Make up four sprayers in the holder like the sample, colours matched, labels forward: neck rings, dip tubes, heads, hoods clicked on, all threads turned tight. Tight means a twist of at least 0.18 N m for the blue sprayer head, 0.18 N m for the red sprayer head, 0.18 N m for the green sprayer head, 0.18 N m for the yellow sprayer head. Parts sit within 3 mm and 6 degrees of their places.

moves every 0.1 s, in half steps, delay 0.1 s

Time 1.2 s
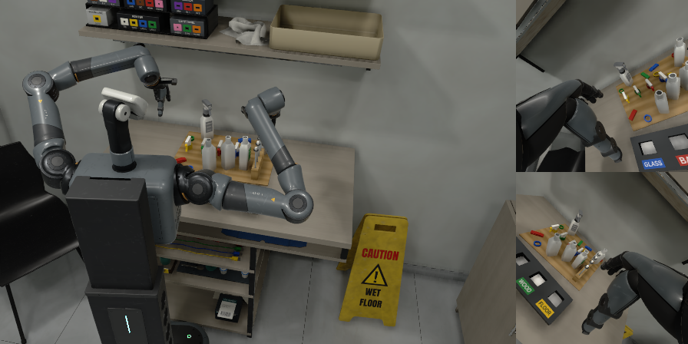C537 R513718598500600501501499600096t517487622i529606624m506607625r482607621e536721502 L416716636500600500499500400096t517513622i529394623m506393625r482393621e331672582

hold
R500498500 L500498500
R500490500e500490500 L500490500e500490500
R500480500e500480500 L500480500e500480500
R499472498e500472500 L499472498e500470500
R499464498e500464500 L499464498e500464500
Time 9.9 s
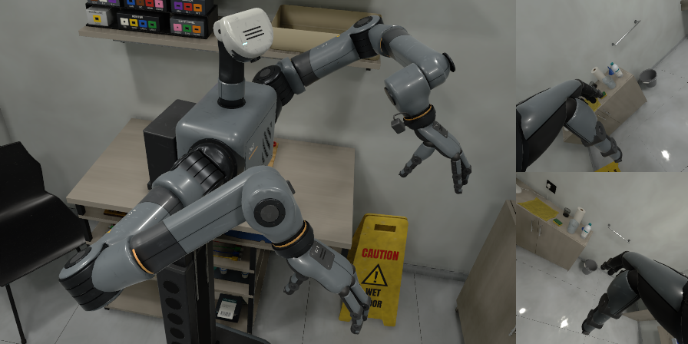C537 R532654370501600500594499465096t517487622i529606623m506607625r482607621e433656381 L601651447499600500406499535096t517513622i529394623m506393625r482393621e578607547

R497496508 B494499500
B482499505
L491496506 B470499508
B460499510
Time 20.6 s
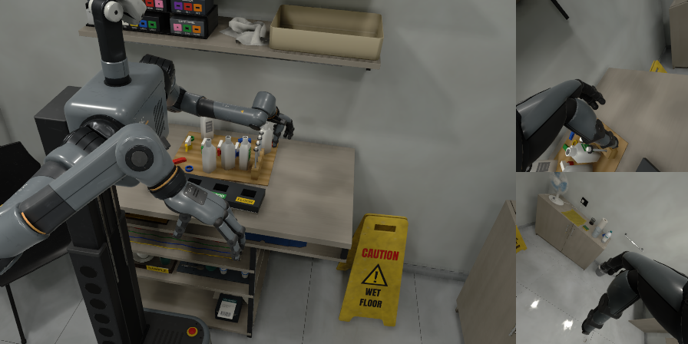C537 R481653404501600500599499484096t517487622i529606623m506607625r482607621e383656395 L531740624500600500439500421064t517496625i527415625m506415625r487460567e428701626

L483526596500464500500t500492499i500504500m500504500e496504498
L485526596500464500500t500490500e503502498
L485526596502464499500t500491500i499507499m500506499r500500499e508502497
L484526598503464500500t500499500i500501500m500501500r500500499e512502499
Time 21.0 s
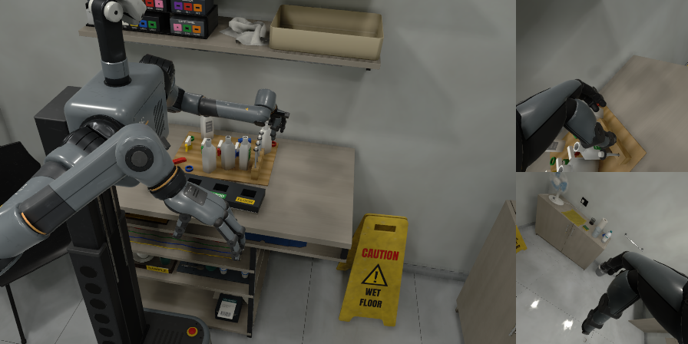C537 R481653404501600500599499484096t517487622i529606623m506607625r482607621e383656395 L527746645500600499463499407052t517489624i526421625m506421625r487460567e427701626

L481526597501462502500t500498500i500501500m500501500e517502500
L481524594500462500500i500497501m500498501r500500501e522500499
L483524593502464499500i500498500r500500501e526496499
L481524594502464499500m500499500e532496500
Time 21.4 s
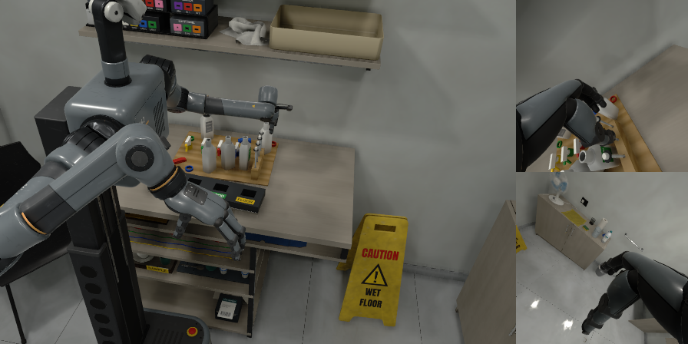C537 R481653404501600500599499484096t517487622i529606623m506607625r482607621e383656395 L524752665500600499490499401048t517486624i526422625m506422625r487460567e431702626

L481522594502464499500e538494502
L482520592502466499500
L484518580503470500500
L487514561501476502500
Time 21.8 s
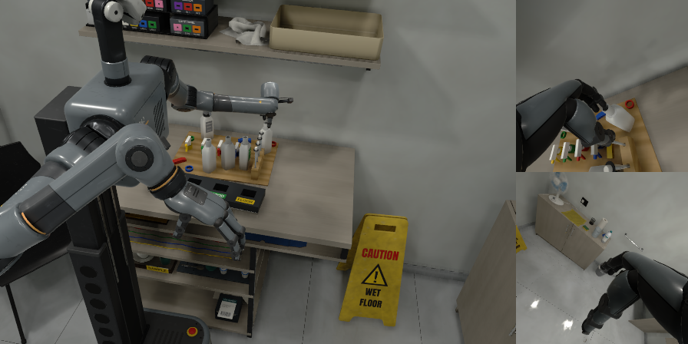C537 R481653404501600500599499484096t517487622i529606623m506607625r482607621e383656395 L519757687500600500518500402048t517486624i526421625m506421625r487460567e441700626

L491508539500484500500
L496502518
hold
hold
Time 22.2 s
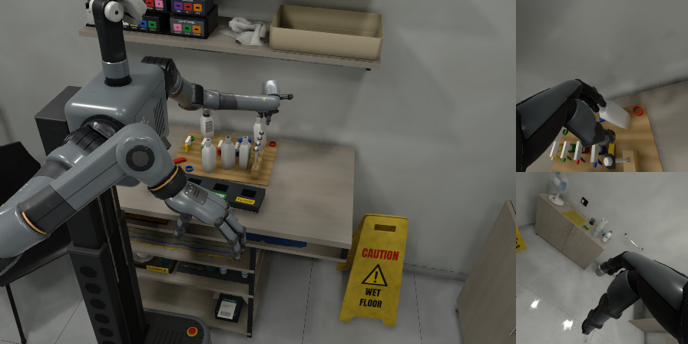C537 R481653404501600500599499484096t517487622i529606623m506607625r482607621e383656395 L518759693500600499525499403048t517486624i526421625m506421625r487460567e445698626

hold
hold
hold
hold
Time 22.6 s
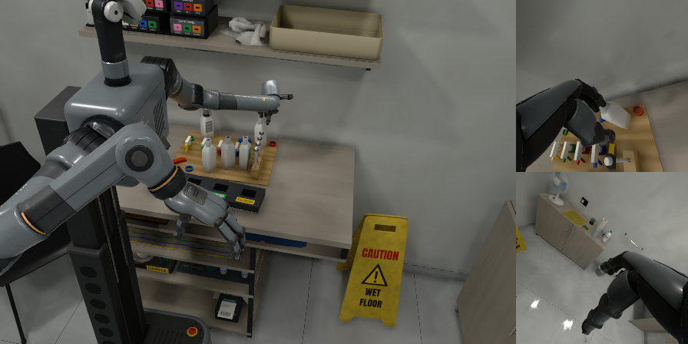C537 R481653404501600500599499484096t517487622i529606623m506607625r482607621e383656395 L518759692500600500525500403048t517486624i526421625m506421625r487460567e445699626

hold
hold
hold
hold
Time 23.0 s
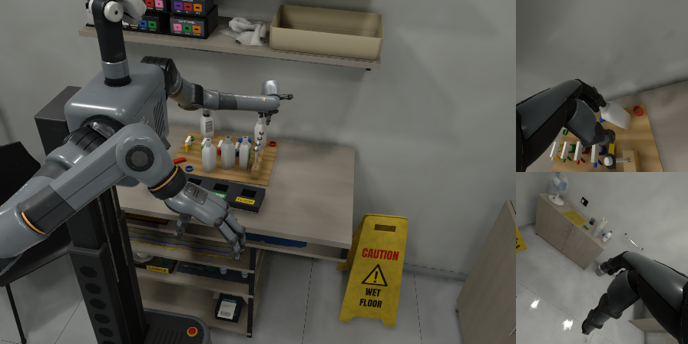C537 R481653404501600500599499484096t517487622i529606623m506607625r482607621e383656395 L518758692500600500525500403048t517486624i526421625m506421625r487460567e445699626

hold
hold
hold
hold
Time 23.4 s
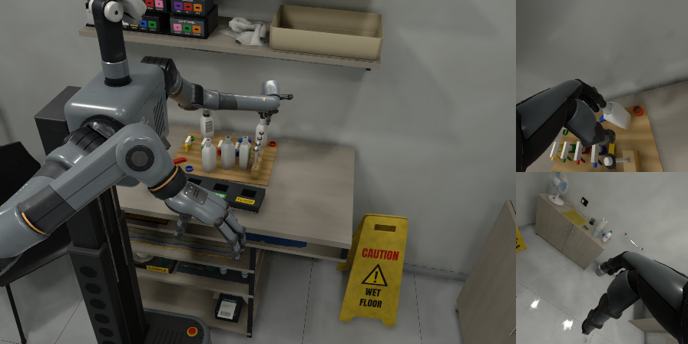C537 R481653404501600500599499484096t517487622i529606623m506607625r482607621e383656395 L518759692500600500525500403048t517486624i526421625m506421625r487460567e445699626

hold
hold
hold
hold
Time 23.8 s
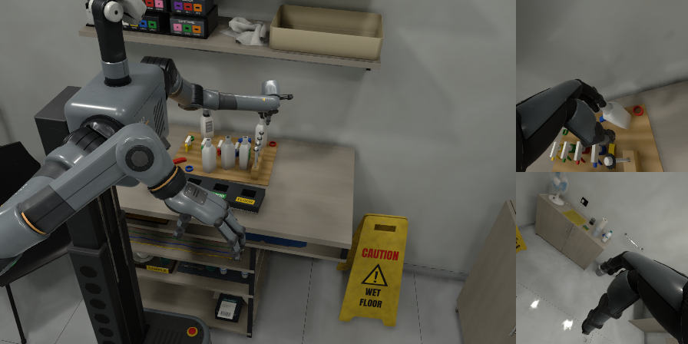C537 R481653404501600500599499484096t517487622i529606623m506607625r482607621e383656395 L518759692500600500525500403048t517486624i526421625m506421625r487460567e445699626

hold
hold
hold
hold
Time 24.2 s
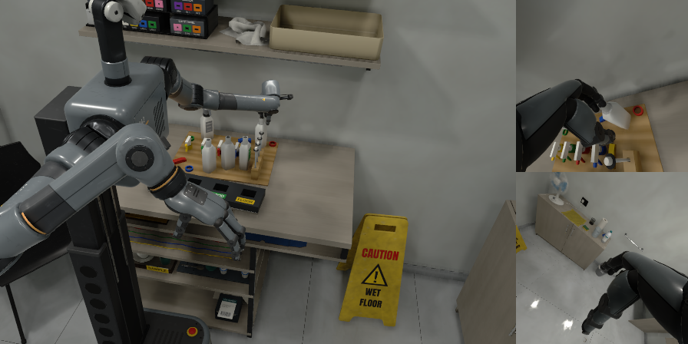C537 R481653404501600500599499484096t517487622i529606623m506607625r482607621e383656395 L518759692500600500525500403048t517486624i526421625m506421625r487460567e445699626

L499500508500508500500
L496500518500518500500
L494500526502526499500
L495498531502532499500
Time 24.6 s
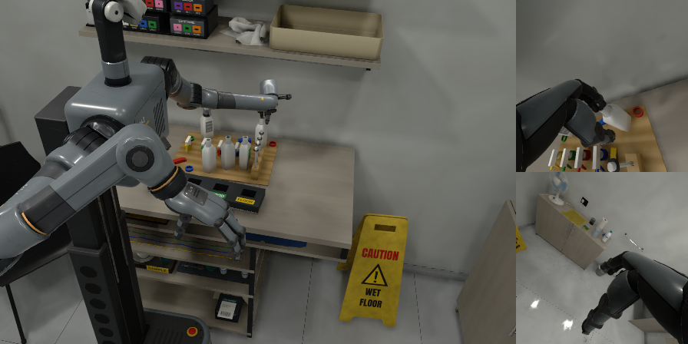C537 R481653404501600500599499484096t517487622i529606623m506607625r482607621e383656395 L518759696500600500513500401048t517486624i526421625m506421625r487460567e442698627

L494498533500536500500
L493500532500536500500
L495502531500536500500
L497500530500536500500
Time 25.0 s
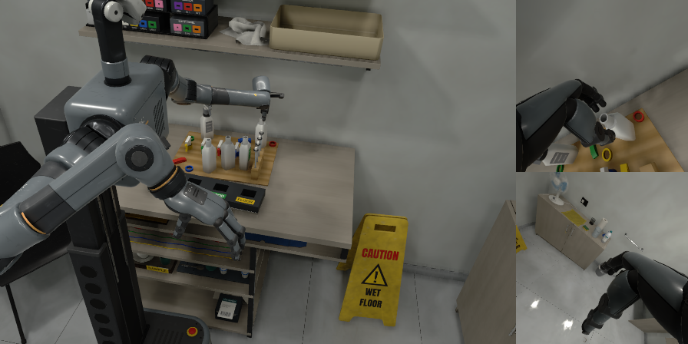C537 R481653404501600500599499484096t517487622i529606623m506607625r482607621e383656395 L516759702500600500490500401048t517486624i526421625m506421625r487460567e438696630

L498500528502536499500
L497502527502536499500
L497500524500536500500
L498502521500536500500
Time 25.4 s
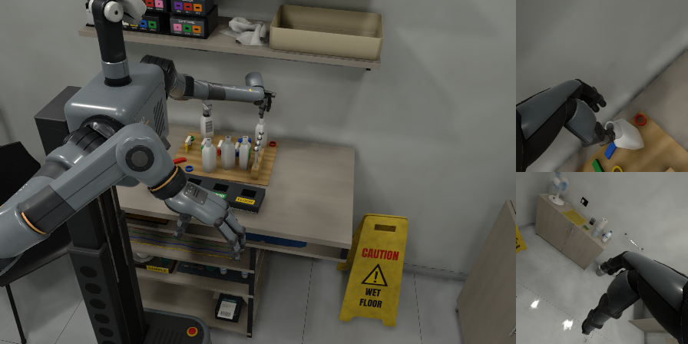C537 R481653404501600500599499484096t517487622i529606623m506607625r482607621e383656395 L516759708499600500460500408048t517486624i526421625m506421625r487460567e435692633

L500500517499536498500
L499502513499534498500e498478514
L499500508500534500500
L493500505501536502500
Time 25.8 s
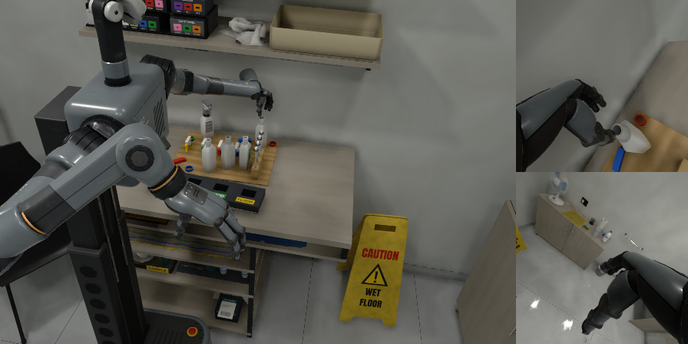C537 R481653404501600500599499484096t517487622i529606623m506607625r482607621e383656395 L516760711500600500438500422048t517486624i526421625m506421625r487460567e435687636

L494500499502536499500
L494500495500536500500
L491500491500536500500
L490500490500536500500
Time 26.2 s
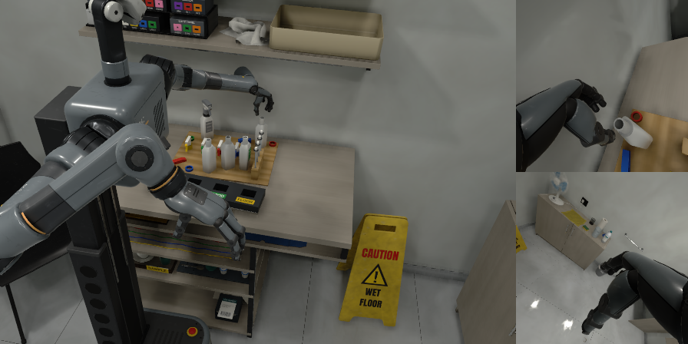C537 R481653404501600500599499484096t517487622i529606623m506607625r482607621e383656395 L515760710500600500421500439048t517486624i526421625m506421625r487460567e434685637

L490500485500536500500
L490498483500534500500
L491500484500528500500
L493500487498520501500
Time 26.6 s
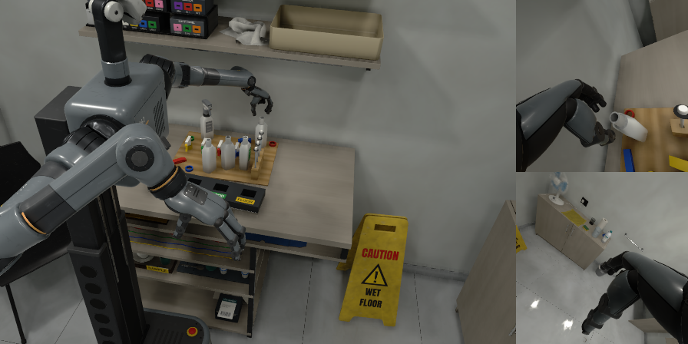C537 R481653404501600500599499484096t517487622i529606623m506607625r482607621e383656395 L513760707500600500408501460048t517486624i526421625m506421625r487460567e432683638

hold
hold
L500500500500500500500
hold
Lt500497500i500503500m500503500
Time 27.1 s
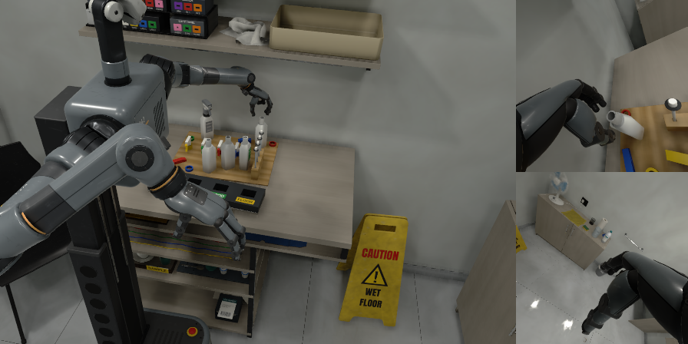C537 R481653404501600500599499484096t517487622i529606623m506607625r482607621e383656395 L512760706500600500406500466048t517486624i526421625m506421625r487460567e432683638

L503502498t500495500i500505500m500505500
L505504494m500505500
L507506493t500495500i500505500m500505500
L505510494t500496500i500505500m500505500
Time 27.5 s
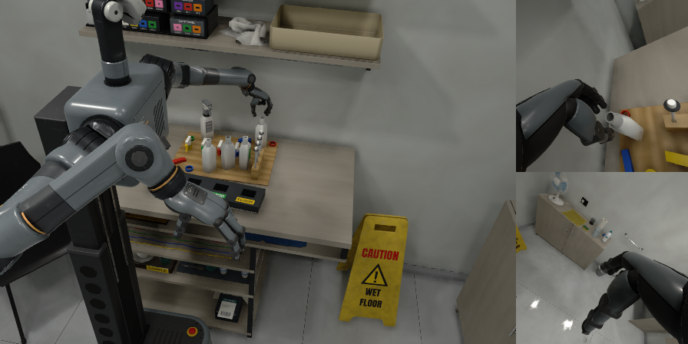C537 R481653404501600500599499484096t517487622i529606623m506607625r482607621e383656395 L513760705500600500406500466040t517482624i526425625m506426625r487460567e432683638

L505518494t499496500i500505500m500505500
L505526494t499496500i500505500m500505500
L504528495t500495500i500505500m500505500
L502524499t500495500i500505500m500505500
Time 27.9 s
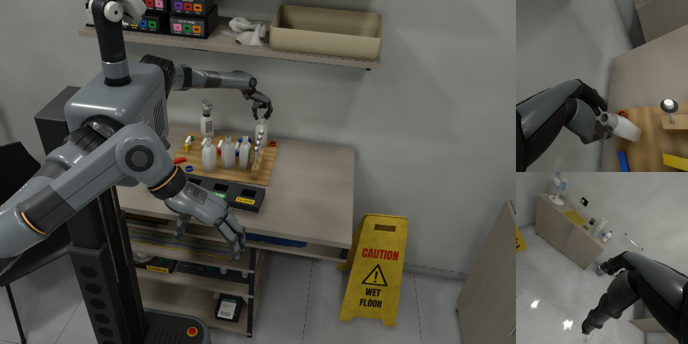C537 R481653404501600500599499484096t517487622i529606623m506607625r482607621e383656395 L514765704500600500406500466029t517477624i525431625m506432625r487460567e434685637

L500514500t500495500i500505500m500505500
L500508500t500495500i500505500m500505500
Lt500495500i500505500m500505500
Lt500499500i500501500m500501500
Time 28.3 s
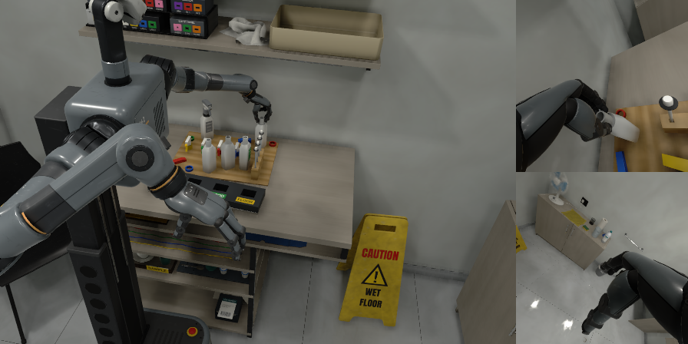C537 R481653404501600500599499484096t517487622i529606623m506607625r482607621e383656395 L514767704500600500406500466018t517472624i525437625m506438625r487460567e436687636

Lt501492498i500503499m500503499r500500499
Lt502484495i500507498m500506497r500500497
Lt502479493i499510497m500509496
Lr500500497
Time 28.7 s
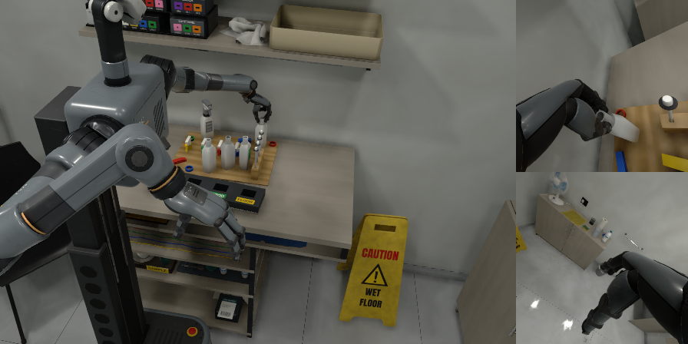C537 R481653404501600500599499484096t517487622i529606623m506607625r482607621e383656395 L514767704500600500406500466016t517470624i525437625m506438625r487460565e436687636

Li499511497m500511496r500500497
Lt502481494i499511496r500500497
Lr500500497
hold
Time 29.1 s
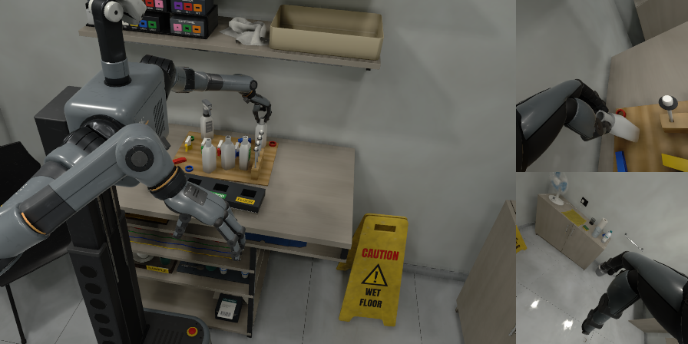C537 R481653404501600500599499484096t517487622i529606623m506607625r482607621e383656395 L514767704500600500406500466015t517470624i525438625m506439625r487460561e436687636

L500496500r500500497
L500474500
L507450495
L530448473r500499498
L555460446
